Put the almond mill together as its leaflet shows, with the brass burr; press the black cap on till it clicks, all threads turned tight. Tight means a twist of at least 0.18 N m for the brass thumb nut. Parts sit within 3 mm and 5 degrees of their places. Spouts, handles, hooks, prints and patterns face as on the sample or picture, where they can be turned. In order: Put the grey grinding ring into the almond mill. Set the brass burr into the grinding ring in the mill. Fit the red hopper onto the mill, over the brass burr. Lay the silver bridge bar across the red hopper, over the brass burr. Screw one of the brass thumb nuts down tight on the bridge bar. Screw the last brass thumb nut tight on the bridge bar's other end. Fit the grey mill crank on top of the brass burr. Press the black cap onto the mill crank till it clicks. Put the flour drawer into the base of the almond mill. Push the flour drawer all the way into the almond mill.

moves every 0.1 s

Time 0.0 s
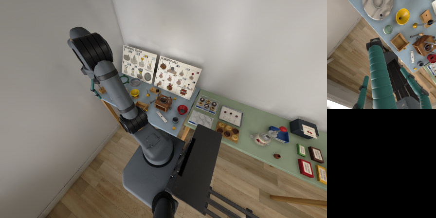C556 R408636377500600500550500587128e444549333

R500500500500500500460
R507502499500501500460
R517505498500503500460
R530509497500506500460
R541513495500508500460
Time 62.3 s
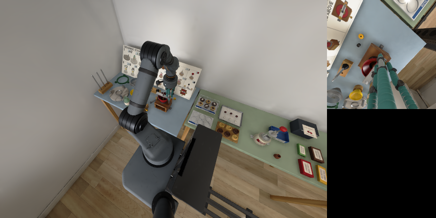C556 R512673396500600501580500440032e489564355

R500500500500443499500
R500500500500442500500
R500500500499442500500
R500500500499442500500
R500500500500442500500e501499500
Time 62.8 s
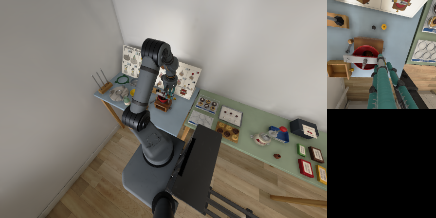C556 R512673396500600501590499545032e490562356

R500500500500442500500
R500500499500442500500
R501500500500442499500
R500500501500442499500
R499500500500442500500
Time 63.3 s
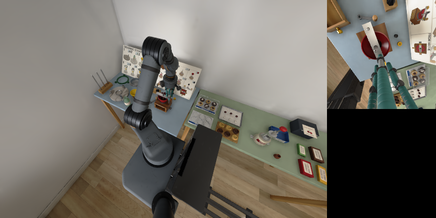C556 R512674397500600501500499600032e491561357

R500500500499444500500
R500500500500451499500
R500500500500461500500
R500500499500478500500
R500500500500493500500
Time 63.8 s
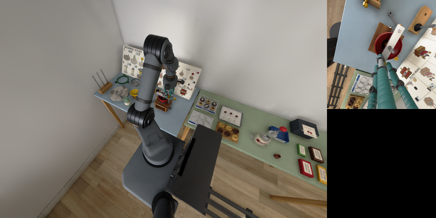C556 R512674396500600501436499577032e492559358

hold
hold
R500500500500516500484
R500500500500533500500
R500500500500546500500
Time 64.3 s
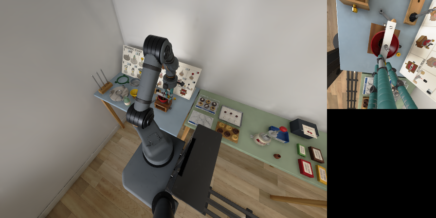C556 R512674396500600501465499594026e492559358

R500500500500554500500
R500500500500557501500
R500500500501558501500
R500500500500558500500
R500500500500558500490
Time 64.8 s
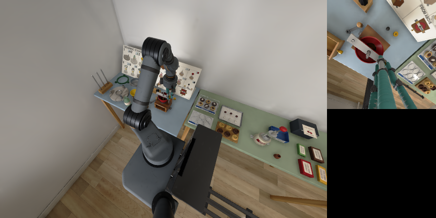C556 R512674396500600501558499581023e490561357

R500500500500558500500
R500500500500558500500
R500500500501557501500
R501500500501558501500e497506495
R501500500500558500500
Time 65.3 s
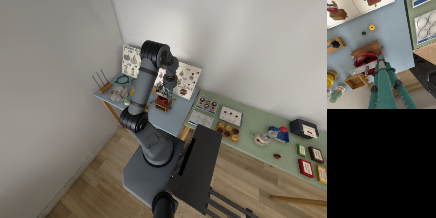C556 R512674396500600501597500474023e489563356

R501500500500558500500
R501500500500558500500
R500500499500557500500
R500500499501557500500
R500500499501558500500
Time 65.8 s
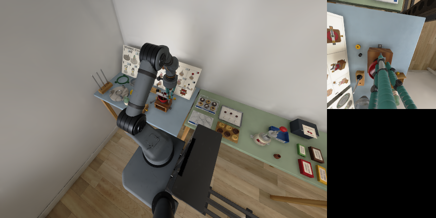C556 R512674396501600501532501405023e488565354

R500500499501558501500
R500500499500558501500
R500500499500558500500
R500500499500558500500
R500500499500558501500
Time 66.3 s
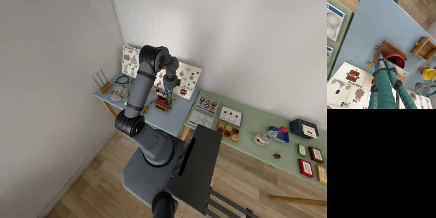C556 R512674396501600501423501437023e487567354

R500500499500558501500
R500500499500558500500
R499500499500556500500
R499500500500549501500
R499500500500537501510
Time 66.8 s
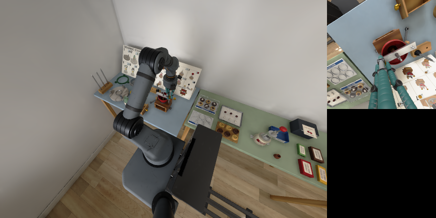C556 R512674396500600501405500531023e487568353

R499500500500507500509
R499500500500476500500
R500500500500455500500
R501500500500446500500
R501500500500443500500
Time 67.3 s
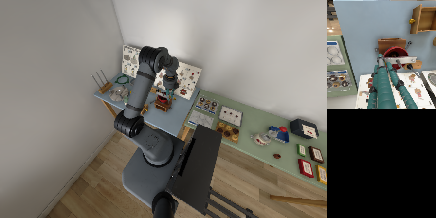C556 R512674396501600501405501470032e487568353

R500500500500442500500
R499500500500442500500
R500500500500442500500
R500500500500442500500
R501500500500442500500
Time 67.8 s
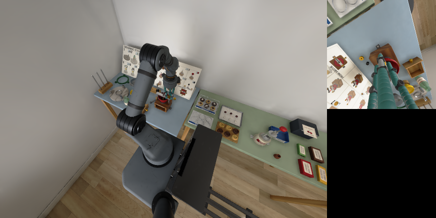C556 R512674396500600501484501401032e488566354

R500500500500442500500e500500499
R500500500500442500500
R499500500500442500500
R500500500500442499500
R501500500500442499500
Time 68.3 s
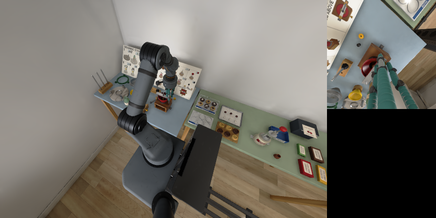C556 R511674396501600501581500441032e488565355

R500500500499442500500
R500499500499442500500
R500500501500443500500
R500500500500443500500
R500500499500442500500
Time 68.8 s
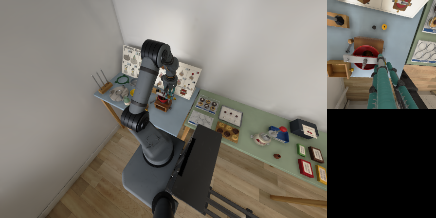C556 R512674396500600501589499545032e489563356

R500500500500442500500
R500500501500442499500
R500500500500442499500
R500500500500442500500
R500500500499442500500
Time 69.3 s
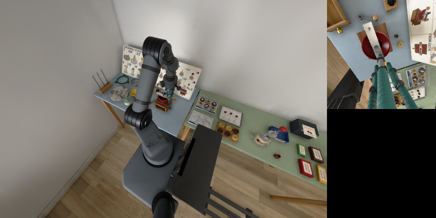C556 R512674397500600501499499600032e491561357

R501500500500444499500
R500500500500451500500
R499500500500461500500
R500500500500478500500
R501500500500493500500
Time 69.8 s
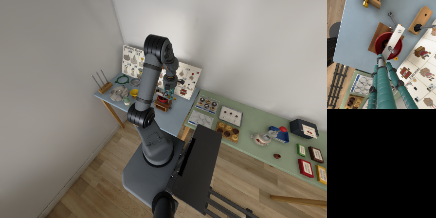C556 R512674396500600501436499577032e492559358

hold
hold
R499500500500516500484
R499500500500533500500
R500500500500546500500
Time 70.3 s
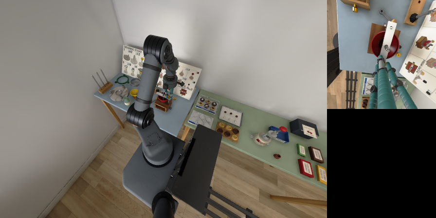C556 R512674396500600501464499593025e492560358

R500500500500554500500
R500500500500557500500
R500500500500558501500e496506496
R500500500500558501500
R500500500501558500490
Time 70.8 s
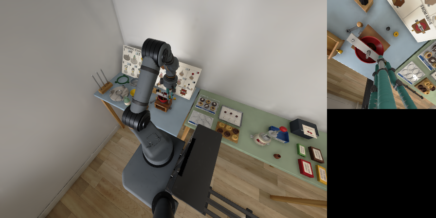C556 R512674396500600501566499575023e490562357

R500500500501558500500
R500500500500558500500
R500500500500558501500
R500500500501558501500
R500500500501558500500
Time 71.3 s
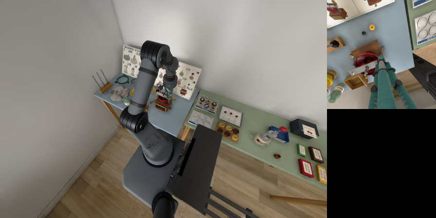C556 R512674396501600501597500475023e489564356

R500500500501558500500
R500500500501558501500
R501500500501558501500
R501500500501558500500
R500500500500558500500
